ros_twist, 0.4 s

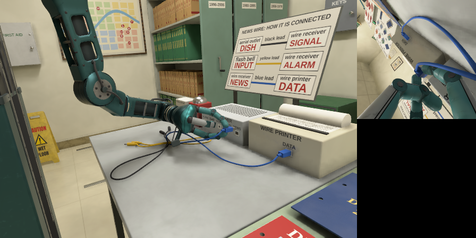R 437 -130 83, 63 -74 -22, 69 67 -28, 21, tips 0 29 107, 17 10 154, -7 4 152. Base. Camera 40 -635 298, 43 86 -27, 88 -47 -8

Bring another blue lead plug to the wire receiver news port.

twist: {linear: {x: 0.000, y: 0.000, z: 0.000}, angular: {x: 0.00, y: 0.00, z: 0.00}}
gripper: {position: 0.006}
thumb: {thumb_x: 0.000, thumb_y: 0.000, thumb_z: 0.000}
index: {index_x: 0.000, index_y: 0.000, index_z: 0.000}
middle: {middle_x: 0.000, middle_y: 0.000, middle_z: 0.000}
cmd_vel: {linear: {x: 0.001, y: 0.000}, angular: {z: -0.002}}
